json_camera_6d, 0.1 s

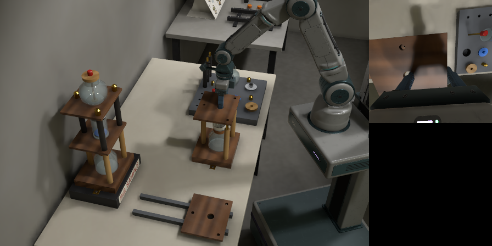R 159 -93 1864, 2 76 65, 27 -63 73, 78. Base. Camera 1325, -2 -77 -64
{"arm": {"position": [0.159, -0.093, 1.864], "rotation": [-0.961, -0.163, 0.222, 0.275, -0.625, 0.730], "gripper": 0.078}, "base": [0.000, 0.000, 0.000]}

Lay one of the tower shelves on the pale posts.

{"arm": {"position": [0.159, -0.091, 1.866], "rotation": [-0.961, -0.165, 0.221, 0.275, -0.616, 0.738], "gripper": 0.068}, "base": [0.000, 0.000, 0.000]}
